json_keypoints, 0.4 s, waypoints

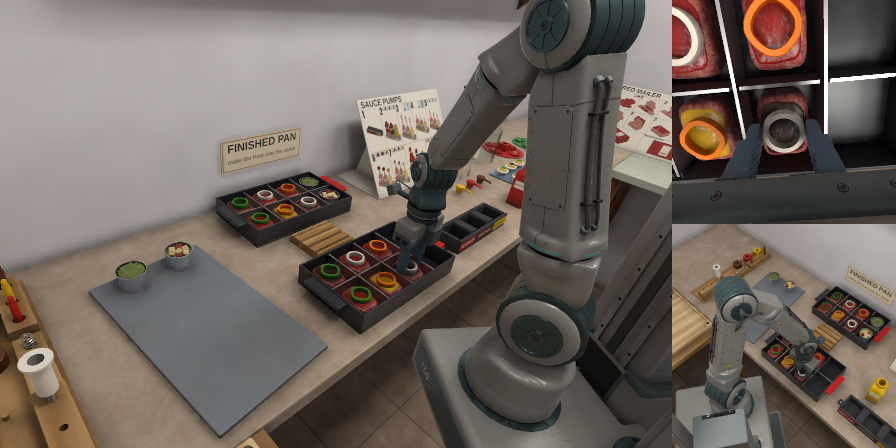R 143 -299 54, 0 0 -100, -82 -57 0, 41. Base. Camera 473 368 578, -19 -83 -53, -98 15 12
{"arm": {"points": [142.5, -298.2, 173.7, 167.7, -281.1, 53.7, 117.6, -316.0, 53.7]}, "base": [0.0, 0.0, 0.000]}

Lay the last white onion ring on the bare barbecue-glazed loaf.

{"arm": {"points": [142.7, -297.8, 174.5, 174.1, -276.4, 54.5, 111.7, -319.9, 54.5]}}
